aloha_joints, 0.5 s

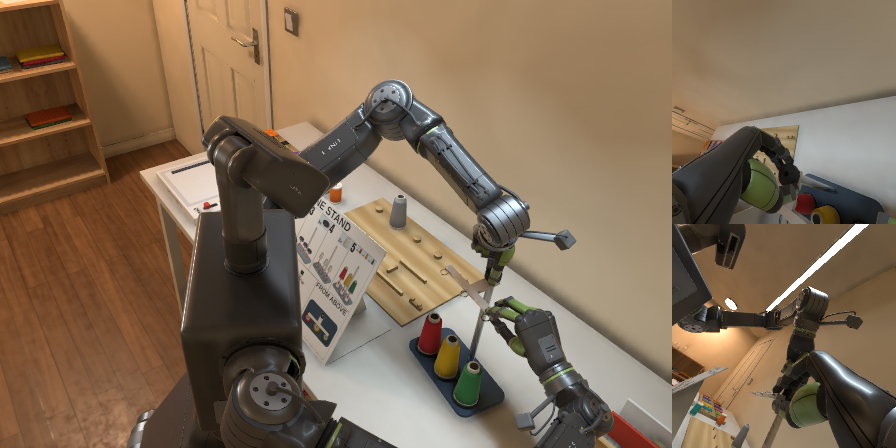R joints 74 30 -87 70 10 73 74, 462 17 258, -32 89 -34, -11 32 94, 2, tips 15 36 125, 24 54 126, 6 53 125, -10 43 56, -22 42 51. L joints 130 12 -119 92 102 -99 132, 484 105 282, -1 0 -100, -41 -91 1, 22, tips 15 -25 124, 24 -62 125, 6 -63 125, -10 -40 59, -21 -41 53. Torso joints 448. Base. Camera 81 -655 1008, 9 78 -61, 99 -10 2
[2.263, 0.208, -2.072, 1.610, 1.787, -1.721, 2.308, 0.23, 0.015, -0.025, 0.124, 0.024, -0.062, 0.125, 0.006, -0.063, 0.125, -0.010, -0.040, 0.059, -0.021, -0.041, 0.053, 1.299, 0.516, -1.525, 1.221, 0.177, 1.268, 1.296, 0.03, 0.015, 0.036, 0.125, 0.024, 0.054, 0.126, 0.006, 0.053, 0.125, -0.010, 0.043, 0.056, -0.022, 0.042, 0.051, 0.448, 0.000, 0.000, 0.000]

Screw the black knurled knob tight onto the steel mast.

[2.243, 0.599, -1.956, 1.962, 1.442, -1.231, 1.393, 0.08, 0.015, -0.042, 0.119, 0.022, -0.053, 0.122, 0.006, -0.056, 0.122, -0.011, -0.042, 0.056, -0.021, -0.042, 0.051, 1.300, 0.516, -1.525, 1.221, 0.176, 1.270, 1.297, 0.00, 0.015, 0.048, 0.121, 0.021, 0.043, 0.122, 0.006, 0.053, 0.125, -0.010, 0.043, 0.056, -0.021, 0.042, 0.051, 0.447, 0.000, 0.000, 0.000]
